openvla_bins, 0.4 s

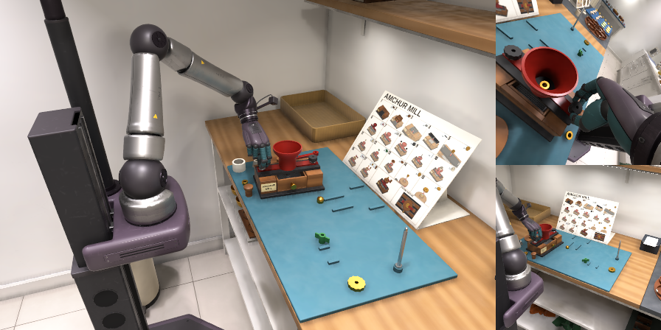R 46 -11 1251, 6 86 51, 36 46 -81, 22, tips 15 27 124, 24 64 125, 6 64 125, -10 43 56, -22 41 51. Base. Camera 748, -5 -86 -51

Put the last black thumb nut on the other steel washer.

128 132 131 128 128 128 18 129 128 129 128 127 128 128 128 128 128 128 128 128 128 128 128 128 128
